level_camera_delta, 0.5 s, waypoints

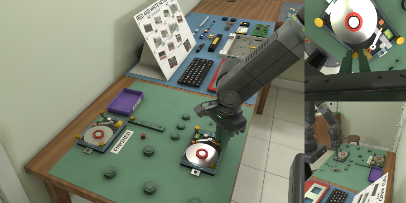R 197 572 573, 0 100 0, -44 0 90, 13. Base. Camera 616, -1 59 81, 100 2 0

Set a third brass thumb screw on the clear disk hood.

R500501501500563500515 B500500500
